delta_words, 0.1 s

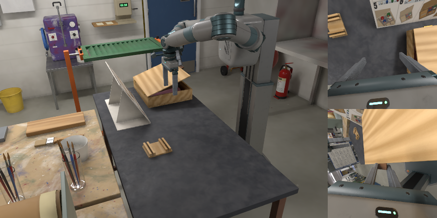R 92 616 1778, 15 63 -77, 23 73 64, 33. L 12 601 1370, 0 100 0, -34 0 94, 127. Base. Camera 791, -2 47 88, 100 4 0

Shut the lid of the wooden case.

R right 6 down 22 away 2 tipnear 1 ccw 3 tipleft 4 close 1 L right 0 B500500500
